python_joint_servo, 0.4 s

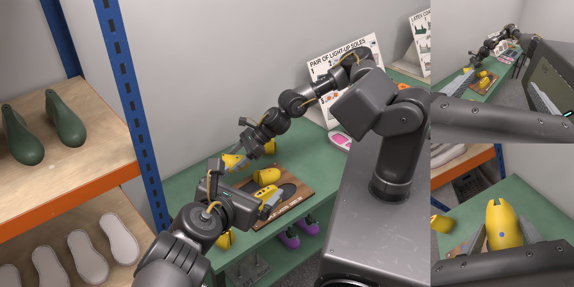R joints 94 78 -119 119 -18 -9 -97, 520 -365 127, 61 44 -66, 59 -81 0, 67. L joints 137 51 -114 144 0 14 -69, 298 42 475, -10 -94 -33, -99 14 -9, 110. Torso joints 779. Base. Camera 97 551 1019, 36 -69 -62, -91 -41 -8
right.servo_j([1.646, 1.360, -2.083, 2.077, -0.306, -0.161, -1.687])
right.gripper.move(0.067)
left.servo_j([2.400, 0.894, -1.981, 2.510, 0.000, 0.247, -1.210])
left.gripper.move(0.110)
torso.move(0.779)
base.move(0.000, 0.000, 0.000)

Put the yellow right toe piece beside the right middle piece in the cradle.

right.servo_j([1.639, 1.619, -2.049, 2.173, -0.446, 0.132, -1.997])
right.gripper.move(0.054)
left.servo_j([2.400, 0.895, -1.982, 2.510, -0.001, 0.247, -1.210])
